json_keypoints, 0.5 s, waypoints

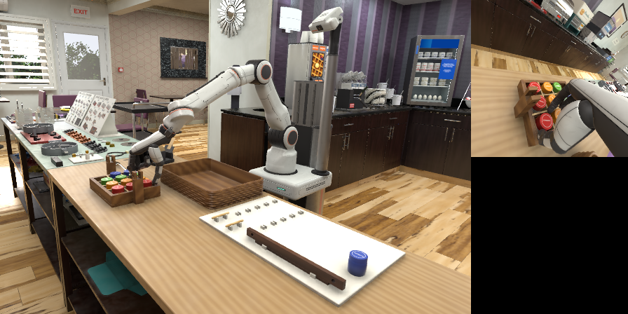R 742 -119 847, 0 0 -100, 66 -75 0, 30, tips 22 32 176, 22 102 178, 9 64 89, -14 61 80, -32 59 72. Base. Camera 1314 938 1248, -68 -69 -25, -72 70 3
{"arm": {"points": [742.0, -118.7, 967.4, 724.9, -100.3, 847.4, 758.2, -138.2, 847.4], "thumb": [22.1, 31.5, 176.0], "index": [21.6, 102.1, 178.0], "middle": [9.4, 64.4, 88.6], "ring": [-13.9, 60.6, 79.7], "little": [-31.6, 59.5, 72.0]}, "base": [0.0, 0.0, 0.000]}

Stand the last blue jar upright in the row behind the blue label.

{"arm": {"points": [741.8, -119.0, 1006.2, 724.9, -100.9, 886.2, 757.4, -138.0, 886.1], "thumb": [22.2, 31.5, 176.0], "index": [21.2, 101.5, 178.0], "middle": [9.4, 62.7, 97.9], "ring": [-13.9, 59.7, 84.7], "little": [-30.6, 57.1, 77.5]}, "base": [0.0, -0.1, 0.000]}
